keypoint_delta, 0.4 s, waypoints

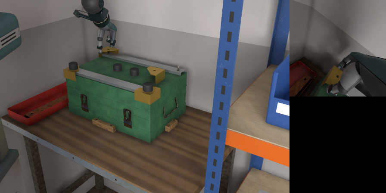R -162 432 1281, -13 99 5, 56 3 83, 39, tips 15 7 124, 15 79 125, 6 44 66. Base. Camera 634, 0 46 89, 100 1 0

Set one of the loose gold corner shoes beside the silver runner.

R500504500509501512492500488t500506500i501494499m500500500 B500500500
